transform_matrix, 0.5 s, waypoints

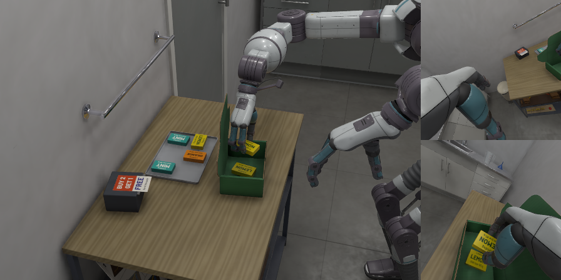R 730 100 145, -6 4 -100, 52 85 0, 44, tips 21 25 153, 30 90 155, 6 89 154. L 556 611 426, 0 0 -100, -100 0 0, 119, tips 21 14 152, 30 -130 154, 6 -130 154. Base. Camera 862 1434 1128, -1 -81 -59, -100 3 -2
right matrix: -0.851 0.523 -0.057 0.730 0.522 0.852 0.035 0.100 0.067 0.000 -0.998 0.145; gripper: 0.044; thumb: 0.021 0.025 0.153; index: 0.030 0.090 0.155; middle: 0.006 0.089 0.154
left matrix: 0.000 -1.000 -0.001 0.556 -1.000 0.000 -0.003 0.611 0.003 0.001 -1.000 0.426; gripper: 0.119; thumb: 0.021 0.014 0.152; index: 0.030 -0.130 0.154; middle: 0.006 -0.130 0.154
base: 0.000 0.000 0.000

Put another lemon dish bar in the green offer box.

right matrix: -0.850 0.523 -0.061 0.731 0.522 0.852 0.031 0.085 0.068 -0.005 -0.998 0.124; gripper: 0.029; thumb: 0.023 0.035 0.152; index: 0.030 0.083 0.153; middle: 0.006 0.086 0.153
left matrix: 0.000 -1.000 -0.002 0.556 -1.000 0.000 -0.003 0.611 0.003 0.002 -1.000 0.426
